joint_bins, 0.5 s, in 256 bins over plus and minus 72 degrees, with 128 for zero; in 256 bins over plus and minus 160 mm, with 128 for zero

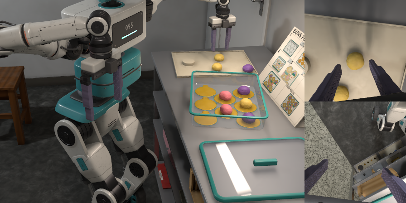R joints 2 110 20 116 -62 100 -149, 324 -391 271, 0 0 -100, 0 100 0, 128. L joints 82 107 -88 88 93 -84 -59, 256 660 78, 0 0 -100, 65 76 0, 66. Torso joints 331. Base. Camera 1018 -1239 901, -46 74 -49, 85 53 0

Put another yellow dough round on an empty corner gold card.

128 128 128 128 128 128 128 255 123 125 116 126 130 145 128 131 128 128 128 128
